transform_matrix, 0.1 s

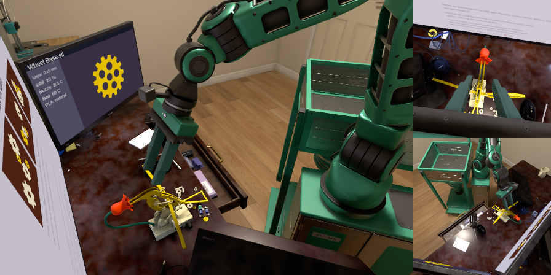R 517 -576 226, 34 -30 -89, -65 -76 0, 45. Camera 879 -319 651, -76 -25 -61, -31 95 -1
matrix: 0.675 -0.653 0.344 0.517 -0.580 -0.757 -0.299 -0.576 0.456 0.002 -0.890 0.226; gripper: 0.045

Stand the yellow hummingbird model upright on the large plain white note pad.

matrix: 0.674 -0.653 0.345 0.519 -0.580 -0.758 -0.299 -0.578 0.456 0.001 -0.890 0.211; gripper: 0.042
